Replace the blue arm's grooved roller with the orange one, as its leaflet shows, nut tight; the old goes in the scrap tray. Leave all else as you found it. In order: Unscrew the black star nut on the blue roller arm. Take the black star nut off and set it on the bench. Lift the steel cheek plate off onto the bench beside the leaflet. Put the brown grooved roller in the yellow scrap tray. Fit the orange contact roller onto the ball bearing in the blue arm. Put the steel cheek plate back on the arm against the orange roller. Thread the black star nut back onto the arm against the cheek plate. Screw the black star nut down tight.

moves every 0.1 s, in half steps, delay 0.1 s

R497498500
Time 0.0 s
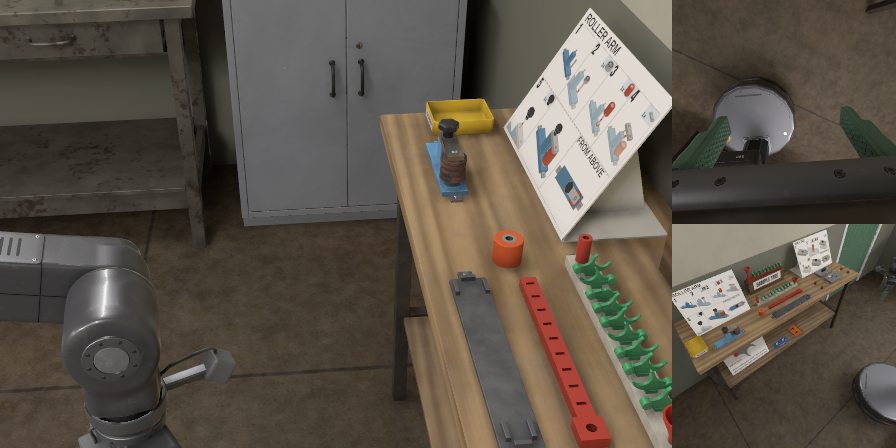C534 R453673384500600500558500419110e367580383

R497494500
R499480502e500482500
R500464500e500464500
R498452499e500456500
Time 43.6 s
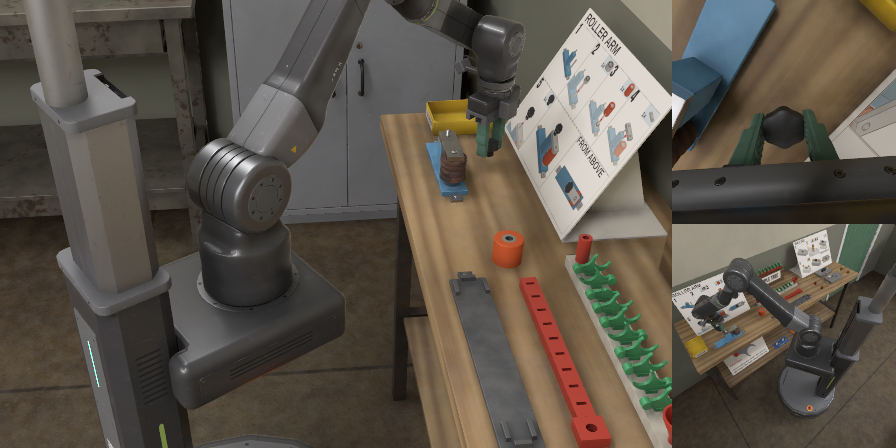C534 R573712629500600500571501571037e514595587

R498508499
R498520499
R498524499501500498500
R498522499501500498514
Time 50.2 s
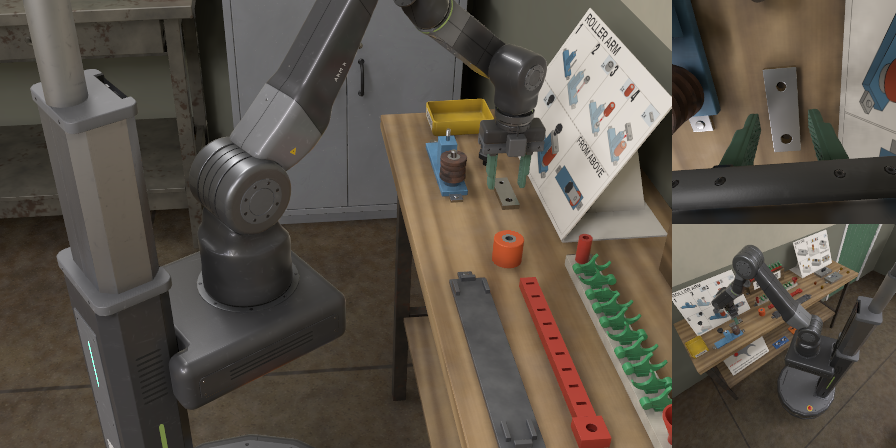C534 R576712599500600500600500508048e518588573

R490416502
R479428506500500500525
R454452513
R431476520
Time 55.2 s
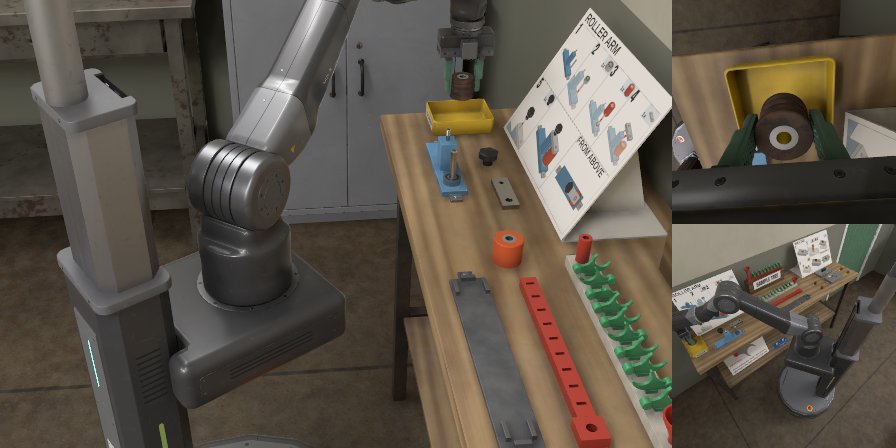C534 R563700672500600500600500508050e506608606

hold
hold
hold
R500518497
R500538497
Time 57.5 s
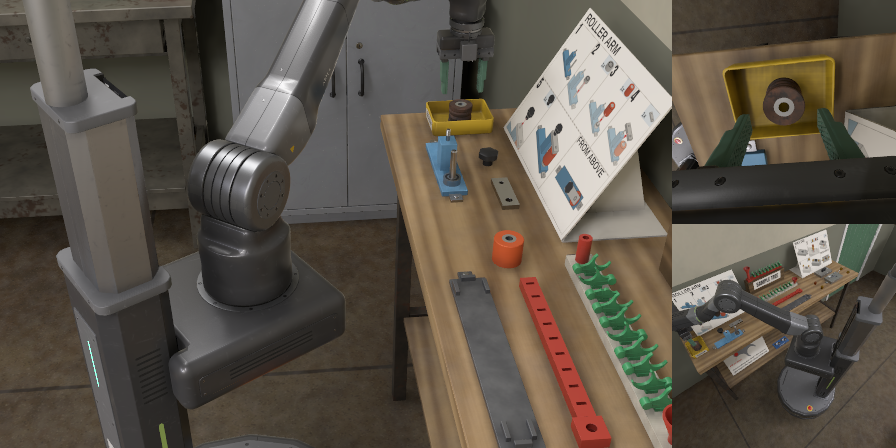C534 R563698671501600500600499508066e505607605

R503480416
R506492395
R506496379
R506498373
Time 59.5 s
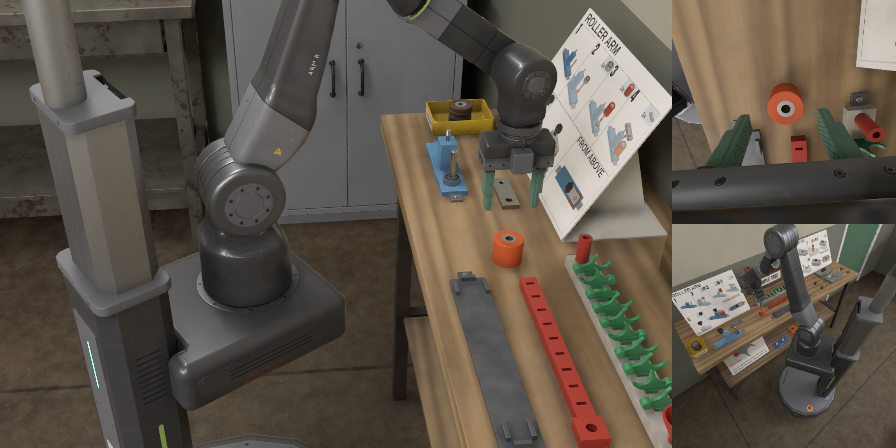C534 R569696550500600501600500508066e504571544

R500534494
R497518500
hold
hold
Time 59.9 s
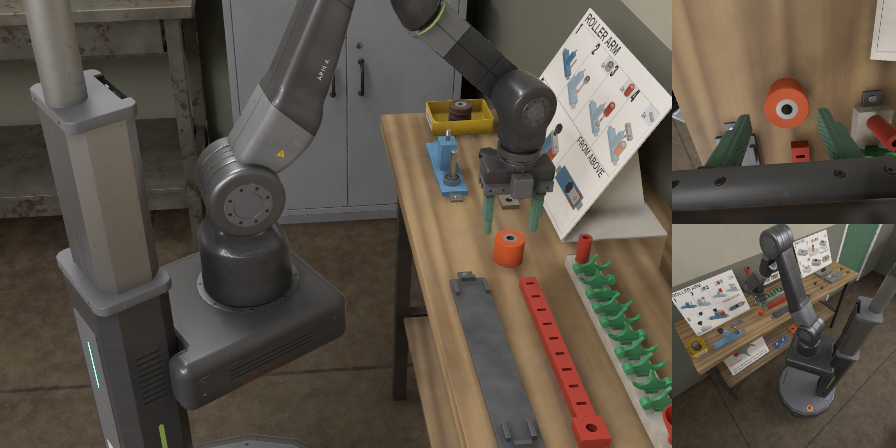C534 R569704548500600500600500508066e510574545

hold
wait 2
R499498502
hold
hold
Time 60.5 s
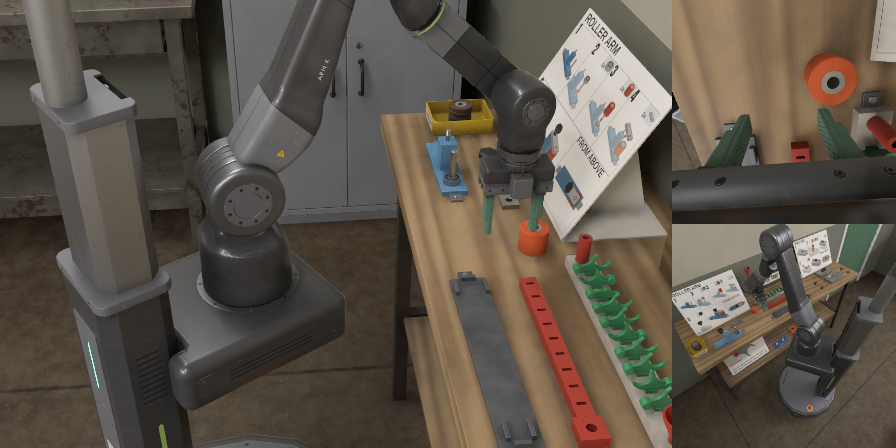C534 R569704548500600500600500508066e510574545

hold
R515500510500496500500
R531500522500490500500
R543500529500488500500
R546500532500486500500
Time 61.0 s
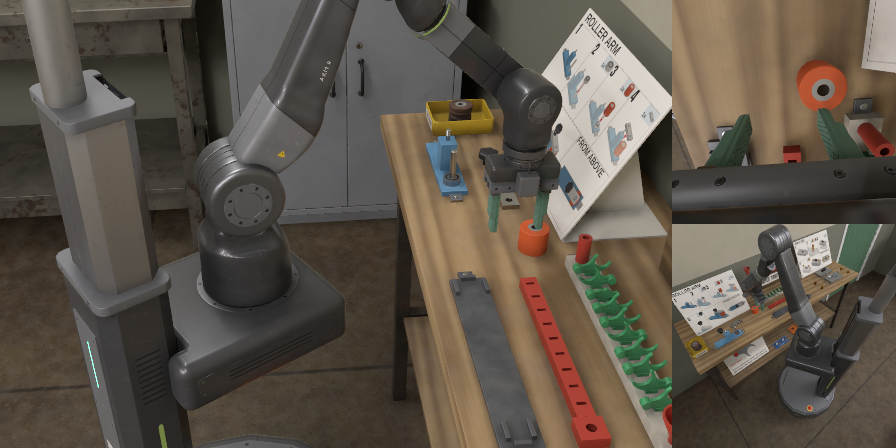C534 R573704550500600500599500511066e512575546

R538508527500488500500
R525520516500492500500
R510536506
R500546500
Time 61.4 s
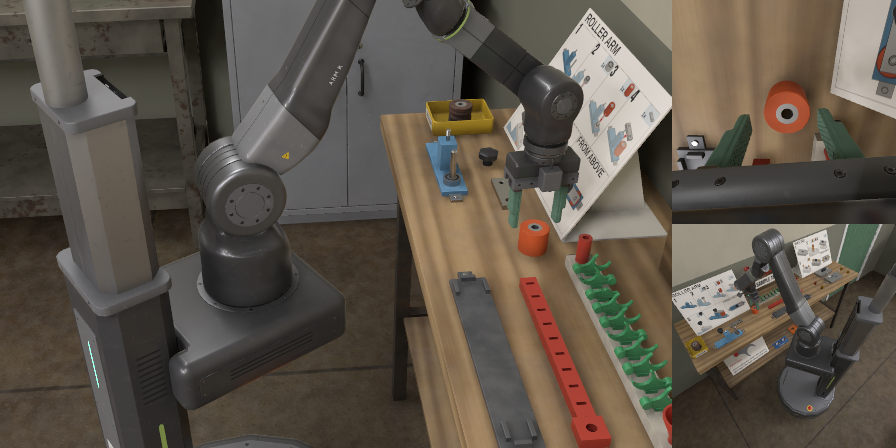C534 R582706556500600500598500520066e519580550

R497544500
R497534500
R497518500
hold
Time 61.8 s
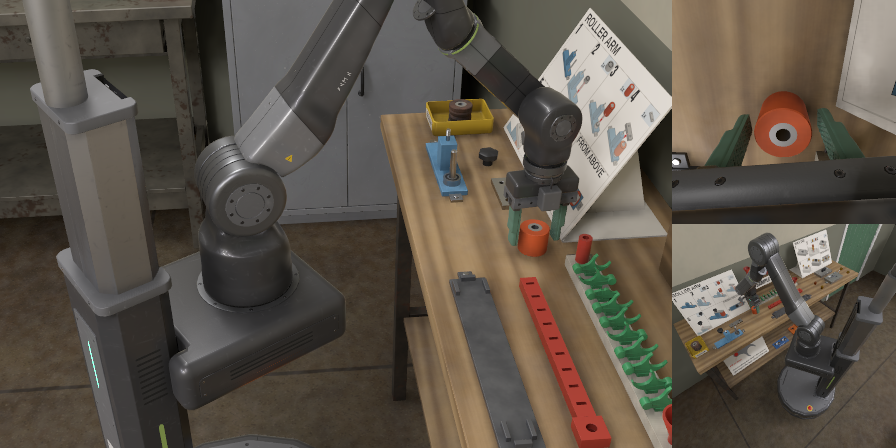C534 R582716556500600500598500520066e524585552

hold
R498498499500500500460
R498498499500500500460
R497498500500500500460
hold
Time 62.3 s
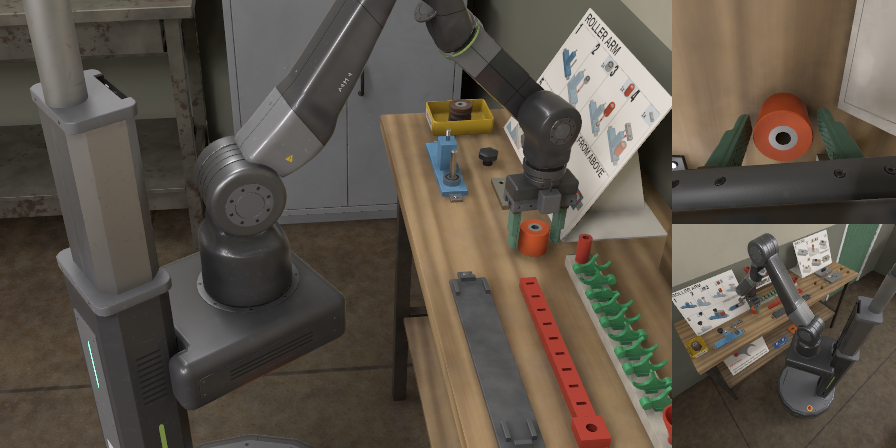C534 R582716556500600500598500520066e525585552

hold
R498498499500500500460
R498498499500500500490
R500498500500500500490
R499498502500500500490
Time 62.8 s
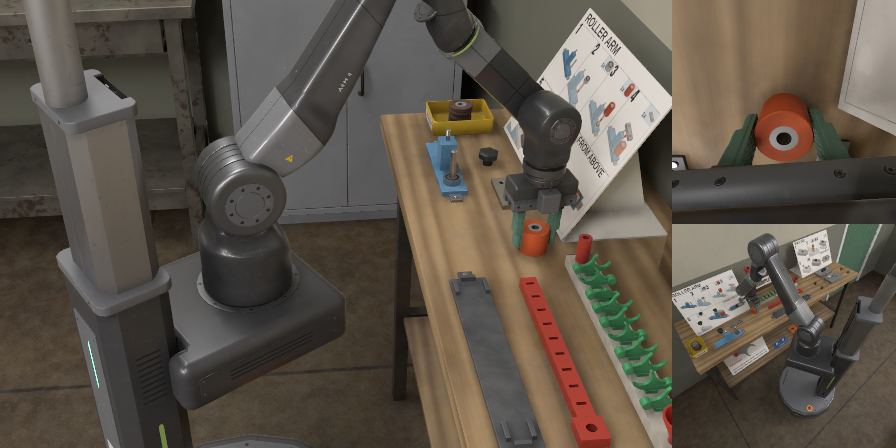C534 R582716556500600500598500520050e525585552

hold
hold
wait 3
R498480499500502500500
R498458499
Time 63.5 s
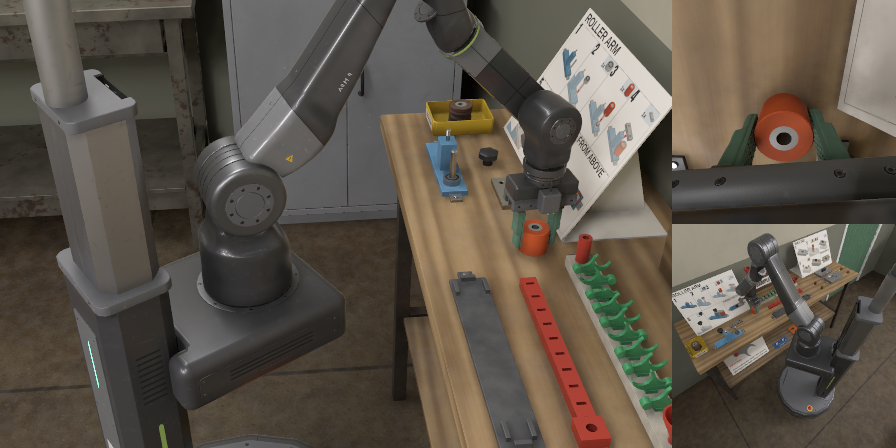C534 R582716556500600500598500520050e525585552

R497434500500504500500
R497418500500504500500
R495410506500504500500
R491416513500506500500
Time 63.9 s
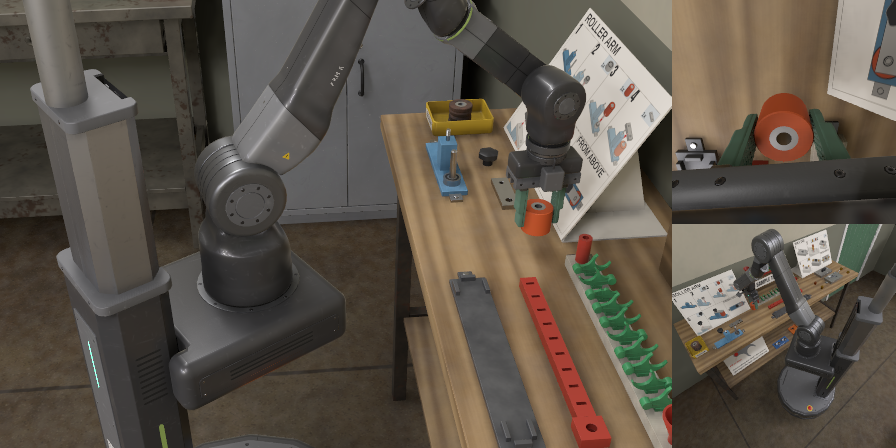C534 R582703556500600500598500517050e517579549

R479438534500506500500
R464462554500504500500
R456480570500504500500
R449494581
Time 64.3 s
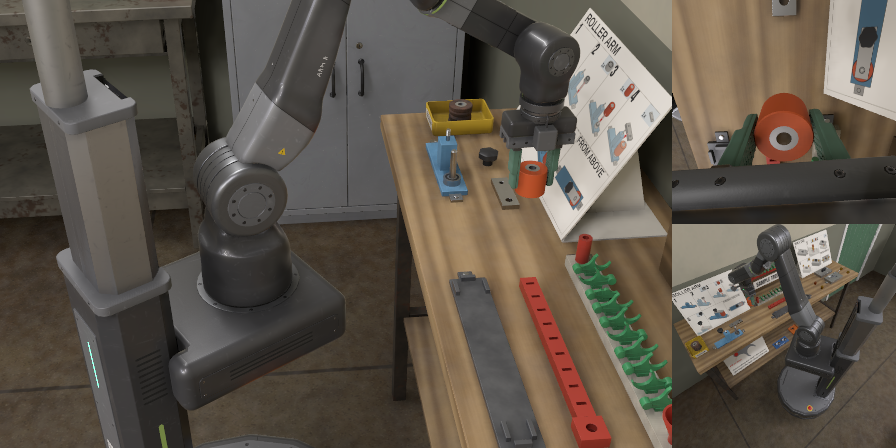C534 R578689563500600500599500514050e507573549

R448498585500502500500
R448498585500504500500
R448498585
R448498585503502500500
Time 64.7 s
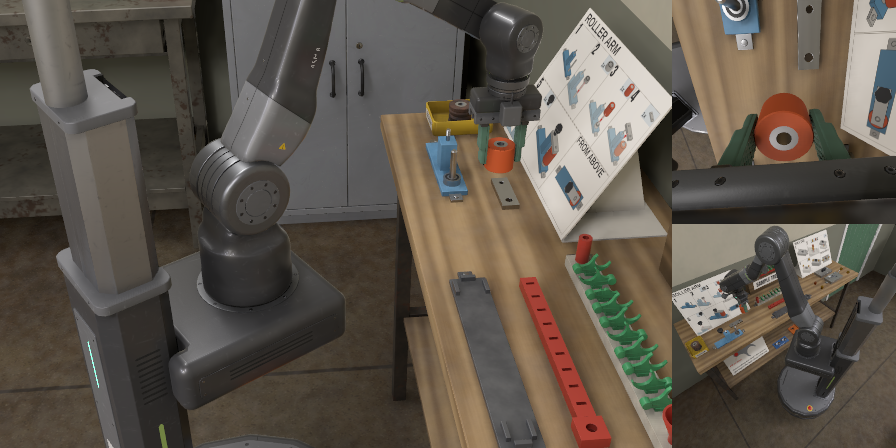C534 R567689582500600499599500511050e500572556

R448498582503504500500
R452500577
R462504562500502500500
R472512545
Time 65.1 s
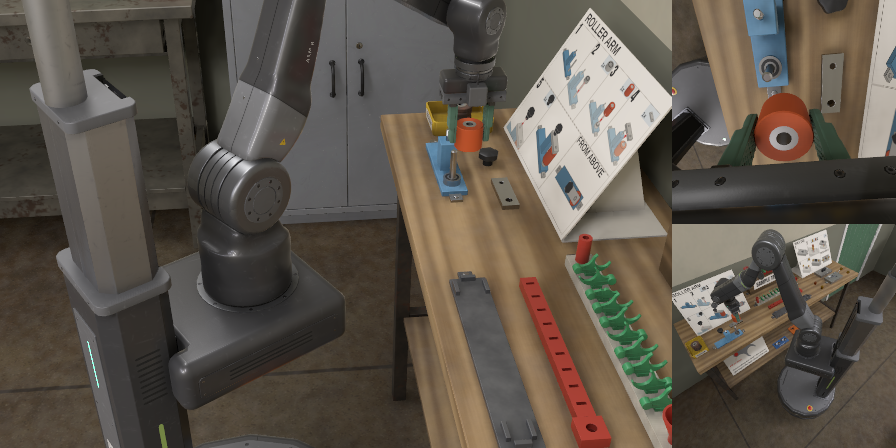C534 R556689601500600500600500509050e495572563

R483522523
R493524508
R498514499
hold
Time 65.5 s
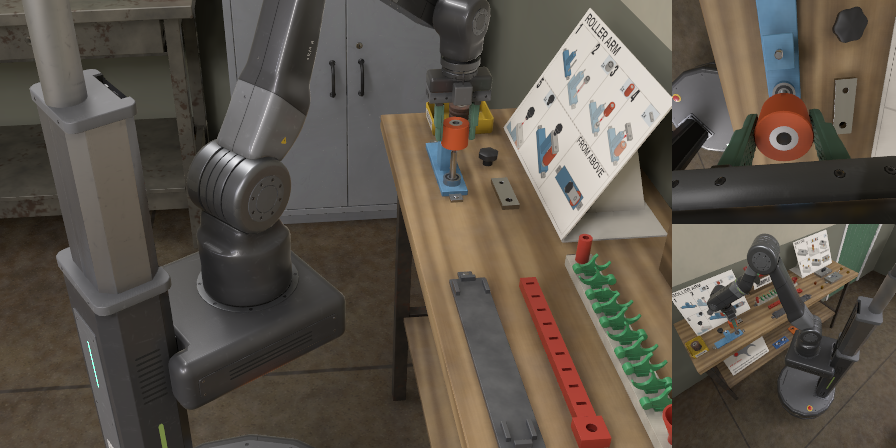C534 R552693607500600500600500508050e495574567

hold
R498498499
hold
R498500499
R497502497
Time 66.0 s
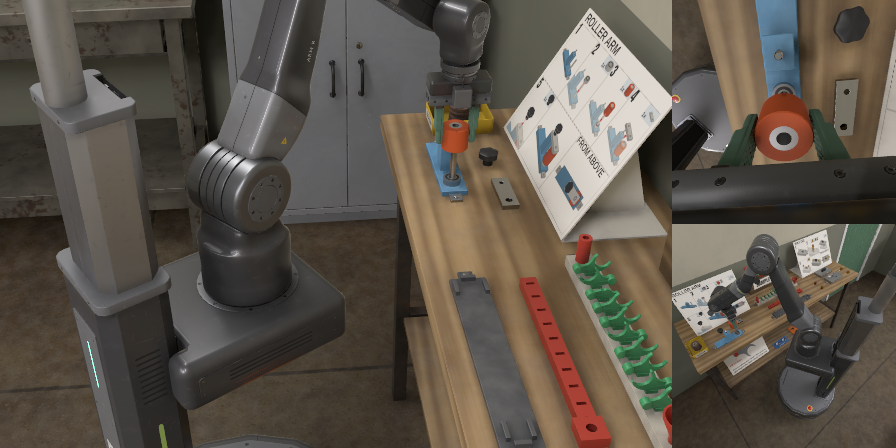C534 R552694607500600500600500508050e495574567

R497508497
R500512497
R501518498
R498524499
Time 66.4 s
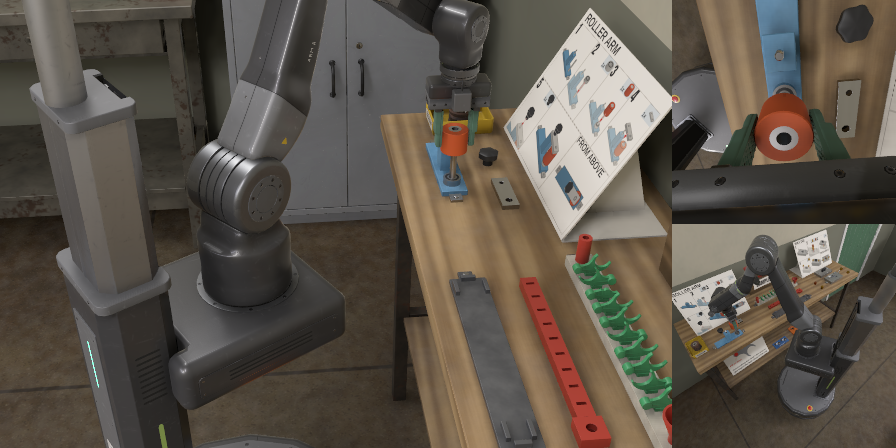C534 R552696607500600500600500508050e496575568

R498536499
R498542499
R497540500
R498534499
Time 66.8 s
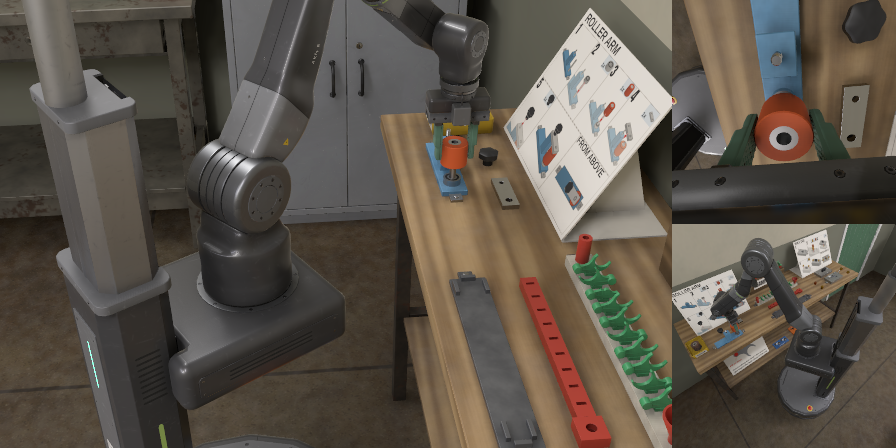C534 R552704607500600500600500508050e499578572

R498526499
R498518499
R498508499
hold
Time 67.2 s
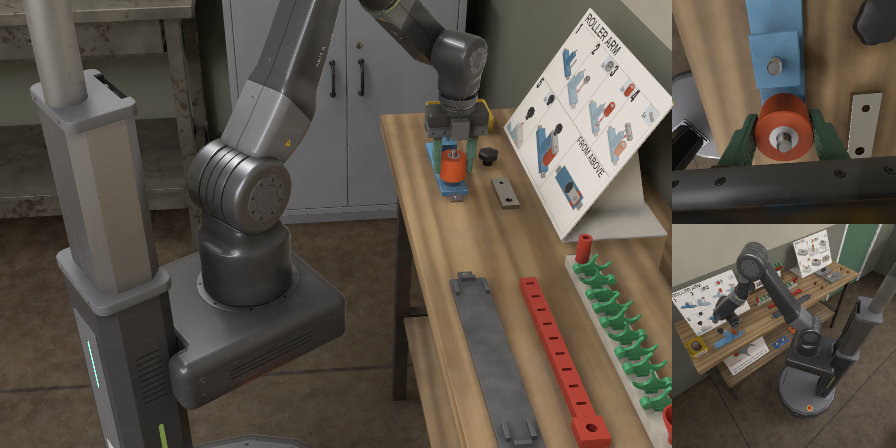C534 R552710607500600500600500508050e502580575

hold
R498498499
hold
hold
hold
R498498499500500500516
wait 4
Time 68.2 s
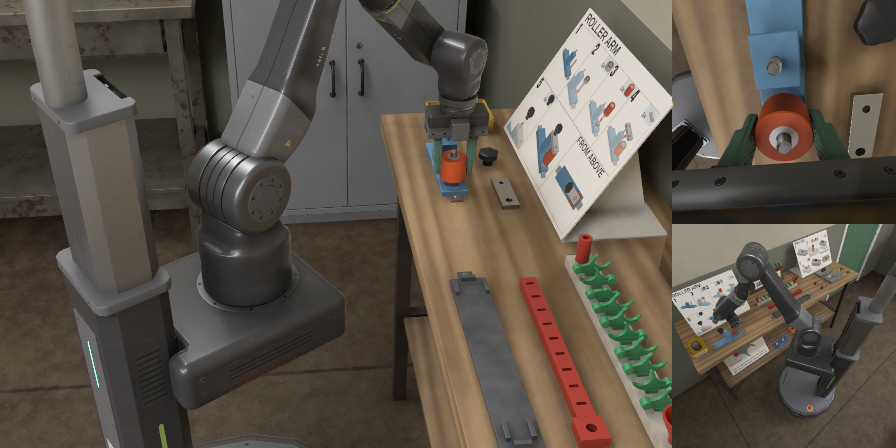C534 R552710607500600500600500508058e502580575

hold
R498494499
R498478499
R498458499
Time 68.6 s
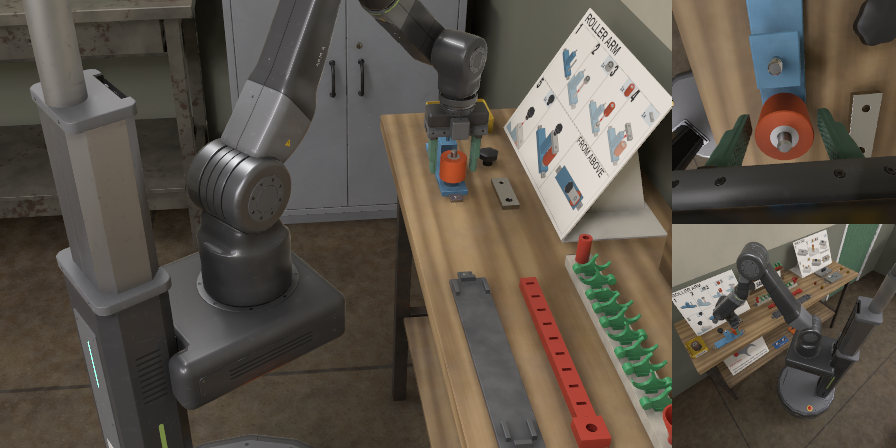C534 R552709607500600500600500508066e502580575

R498438499
R505434497500500500488
R521448491
R541470485
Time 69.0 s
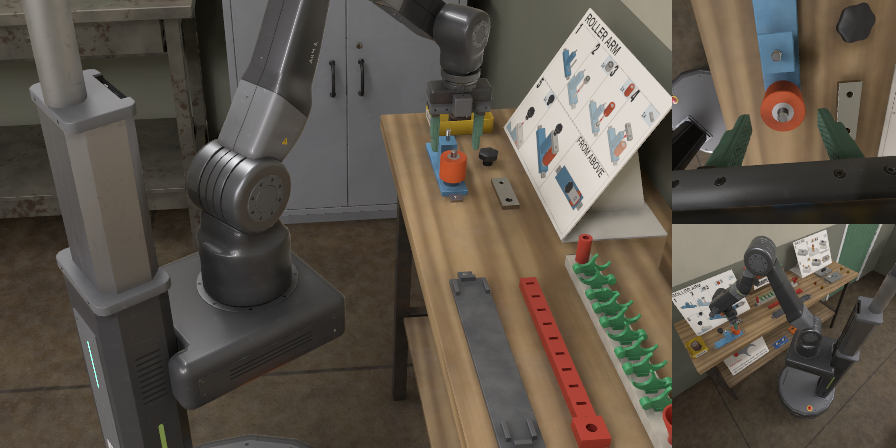C534 R553697607500600500600500508066e497575569

R565488479
R577502474
R577514474
R566526478
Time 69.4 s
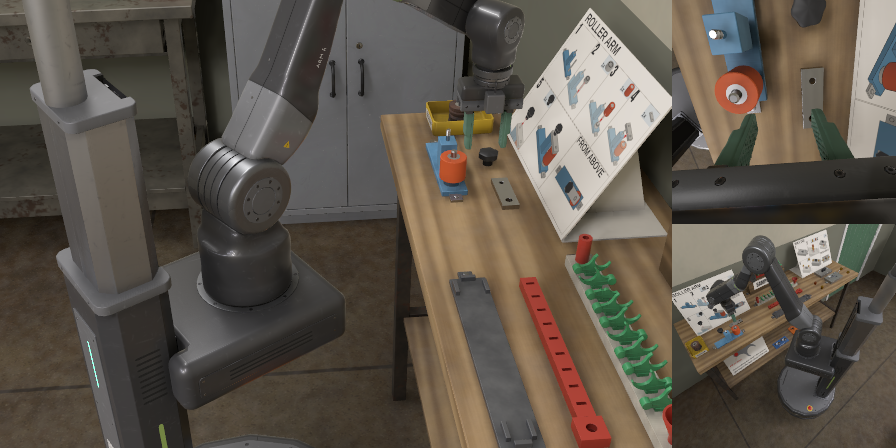C534 R568695602500600500600500508054e503577567

R543544484
R521552491
R508544497
R501528498
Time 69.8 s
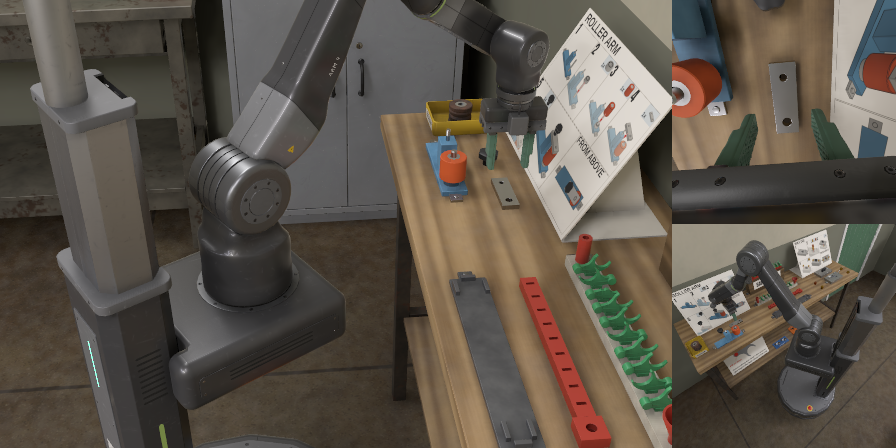C534 R576705599500600500600500508054e513584570

hold
hold
hold
R498500499
R498506499
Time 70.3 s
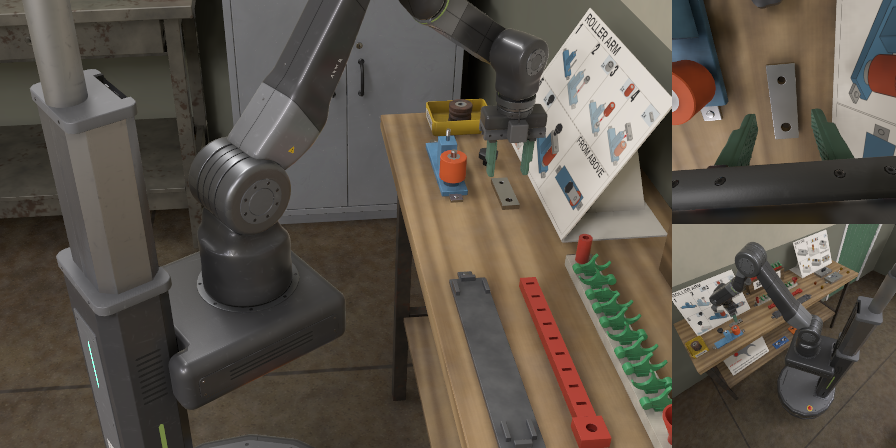C534 R577707599500600500600500508054e515585571

R498518499
R498530499
R498538499
R498540499
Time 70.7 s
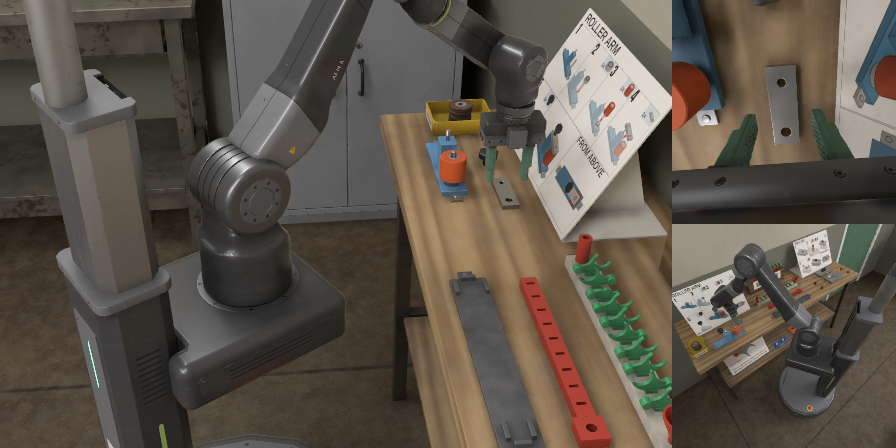C534 R577711599500600500600500508054e516587573

R498532499
R498522499500502500500
hold
hold
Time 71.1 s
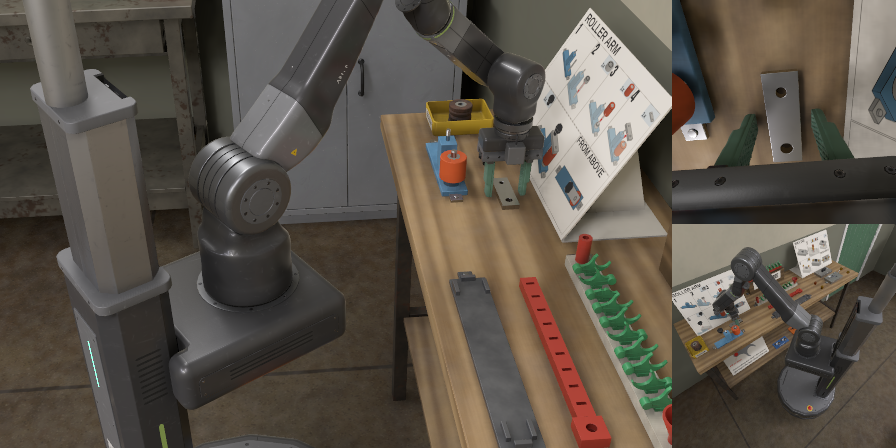C534 R576719599500600500600500507054e520591575

R498498499501500498460
R498498499500500500460
R498498499500500500460
R498500499500500500460
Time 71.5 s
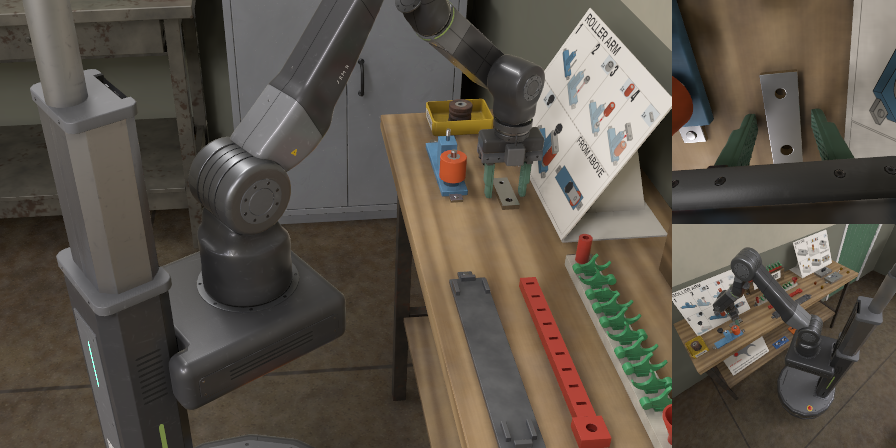C534 R577719599500600500600500507045e520591575

R498500499500500500490
R498500499500500500490
R498500499500500500490
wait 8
R498482499
R498460499
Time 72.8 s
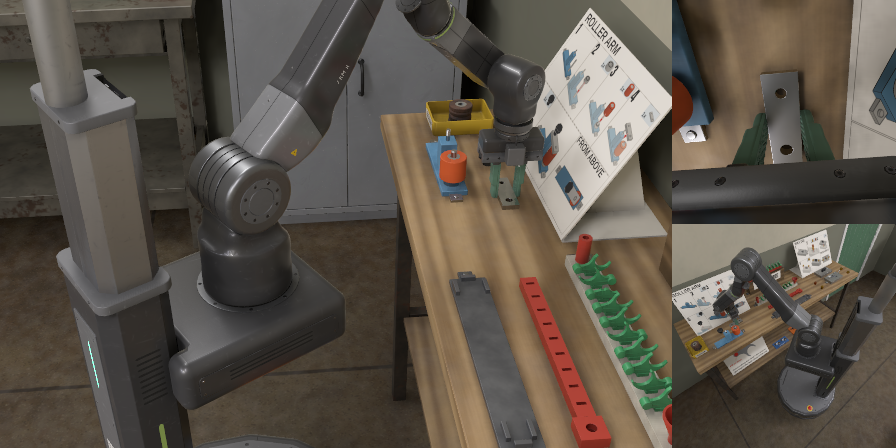C534 R577719599500600500600500507032e520591575

R498432499
R498414499
R495406503
R486412507
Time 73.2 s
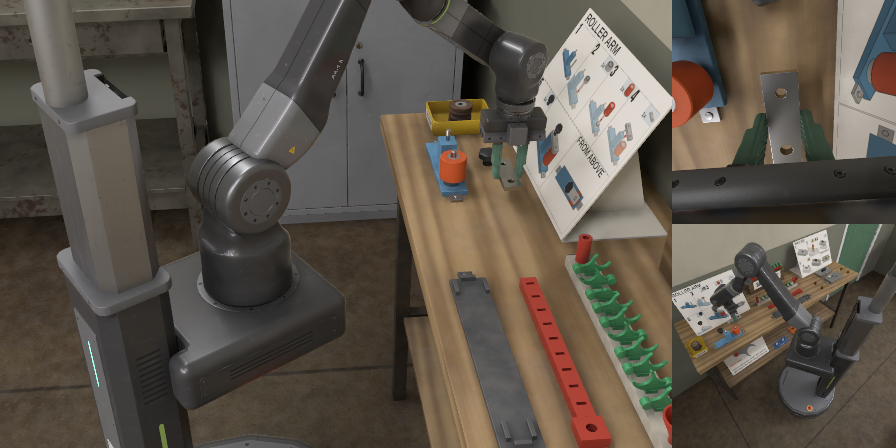C534 R576706599500600500600500507032e514585571

R466434518
R447458531
R430480542
R420492547
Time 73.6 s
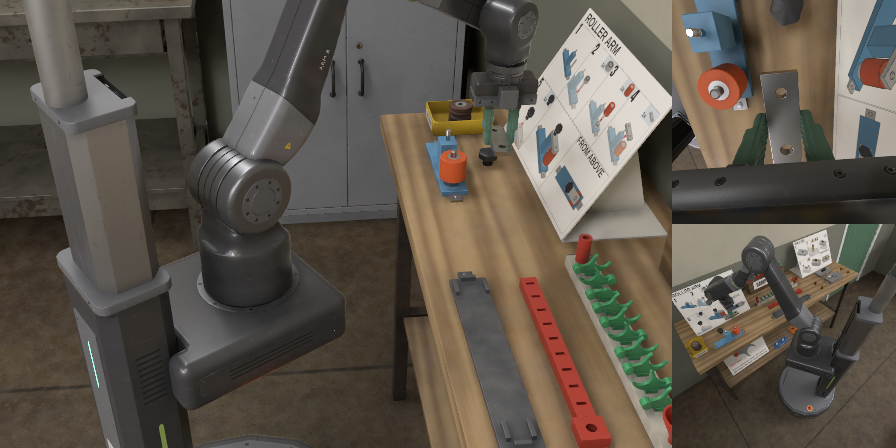C534 R570691603500600500600500507032e504578567

R424500546
R438504536
R461512521
R482518508
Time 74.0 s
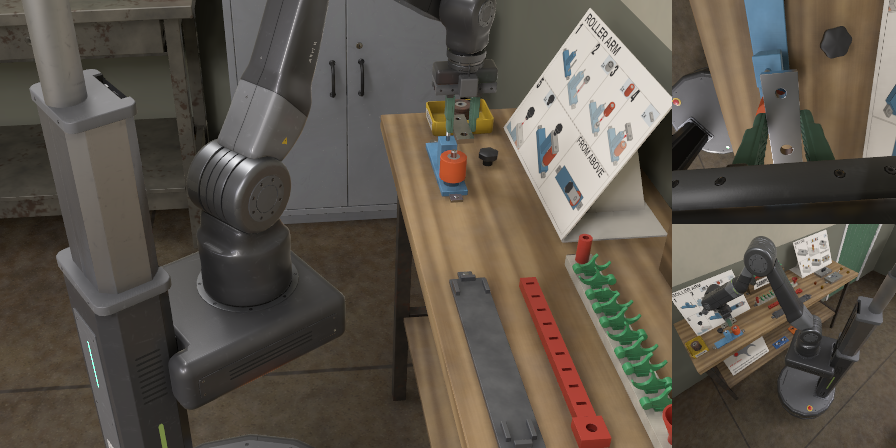C534 R554692613500600500600500507032e496575570

R493514502
hold
hold
hold
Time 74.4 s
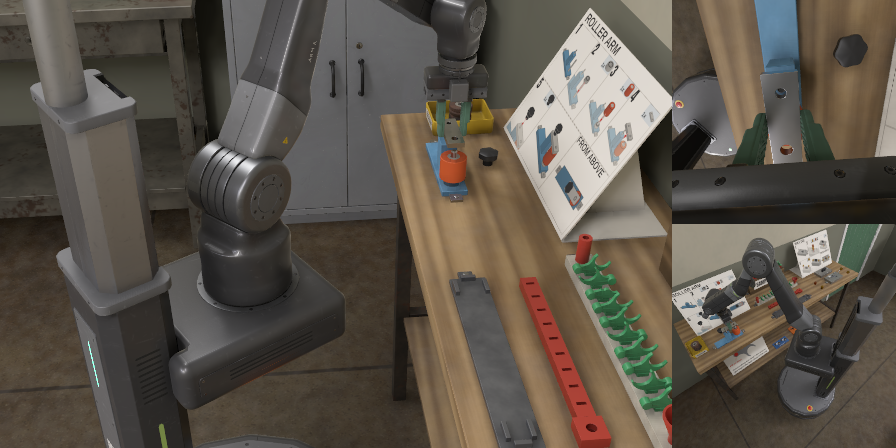C534 R551695615500600500600500507032e496576572

hold
hold
R500496497
hold
R500496497
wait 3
R498500499
R498502499
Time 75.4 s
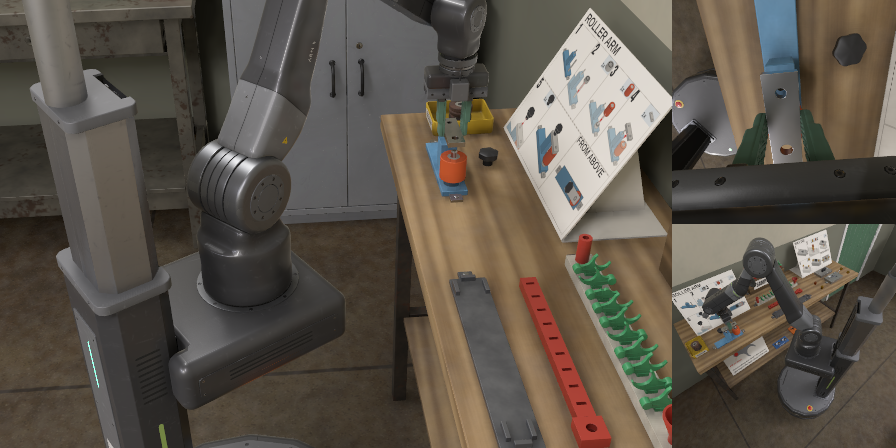C534 R552694614500600500600500507032e496576571

R498506499
R498508499
R498508499
R498508499
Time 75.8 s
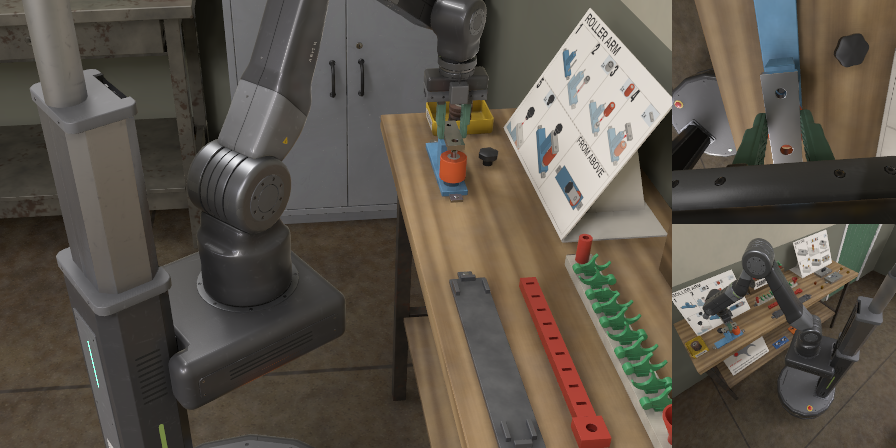C534 R551696614500600500600500507032e496576572

R498508499
R500510497
R500510497
R498508499
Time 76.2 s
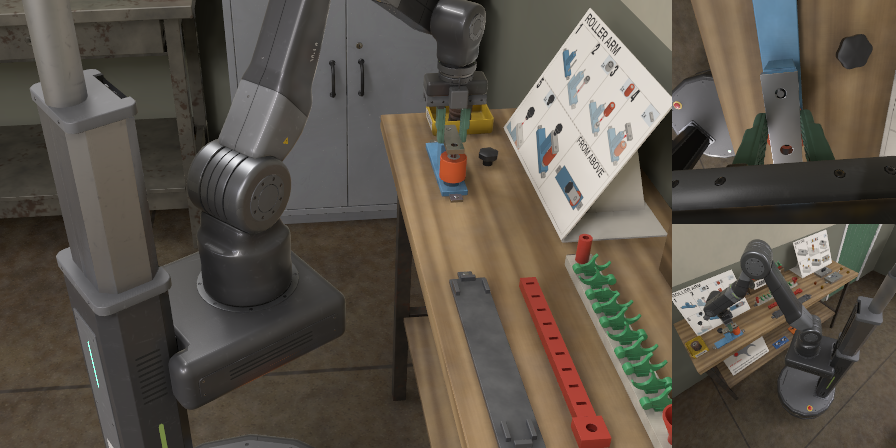C534 R552698615500600500600500507032e497577573

R498508499
R498508499
R498508499
R498508499
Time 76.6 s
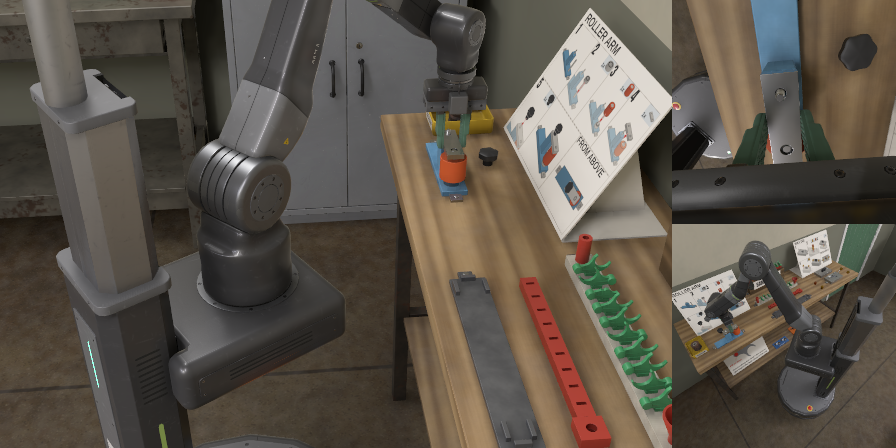C534 R552701615500600500600500507032e498578574

hold
R498498499
hold
hold
